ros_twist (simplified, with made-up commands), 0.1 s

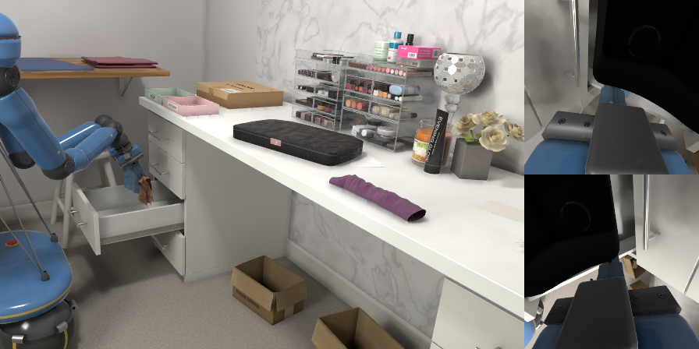R 569 122 482, 47 -1 -88, 88 -1 47, 3. L 570 243 480, 47 0 -88, -88 1 -47, 3. Base. Camera 1 -1637 1126, 52 79 -32, 85 -53 6

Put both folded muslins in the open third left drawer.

right_twist: {linear: {x: 0.038, y: 0.002, z: -0.109}, angular: {x: 0.00, y: 0.00, z: 0.00}}
right_gripper: {position: 0.004}
left_twist: {linear: {x: 0.037, y: -0.003, z: -0.112}, angular: {x: 0.00, y: 0.00, z: 0.00}}
left_gripper: {position: 0.004}
cmd_vel: {linear: {x: 0.000, y: 0.000}, angular: {z: 0.00}}
